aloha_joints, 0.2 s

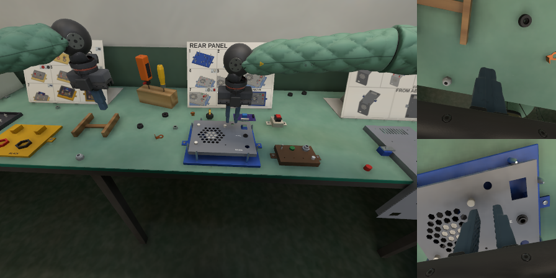R joints 107 35 -104 113 -79 81 -104, 684 -51 94, 0 0 -100, 0 -100 0, 19. L joints 111 70 -102 117 100 -93 47, 659 403 149, 0 0 -100, 0 -100 0, 0. Torso joints 482. Base. Head 3 41. Camera 146 8 469, 75 4 -66, 5 -100 0
[1.946, 1.213, -1.786, 2.036, 1.741, -1.629, 0.818, 0.00, 1.865, 0.614, -1.811, 1.978, -1.386, 1.409, -1.821, 0.18, 0.482, 0.000, 0.000, 0.000, 0.052, 0.716]

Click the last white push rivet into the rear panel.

[1.945, 1.213, -1.786, 2.036, 1.740, -1.628, 0.818, 0.00, 1.887, 0.711, -1.822, 2.049, -1.386, 1.420, -1.848, 0.18, 0.483, 0.000, 0.000, 0.000, 0.054, 0.716]
